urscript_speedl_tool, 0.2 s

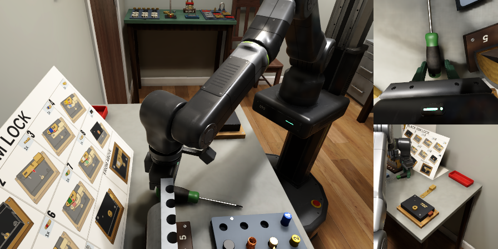R -30 476 384, 0 100 0, -16 0 -99, 46. Base. Camera 489, 2 58 81, 100 -3 0

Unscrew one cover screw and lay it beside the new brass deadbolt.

speedl(in_tool([0.001, 0.000, -0.083, 0.00, 0.00, 0.00]), a=5)
rq_move(149)
set_base([0.000, 0.000, 0.00])
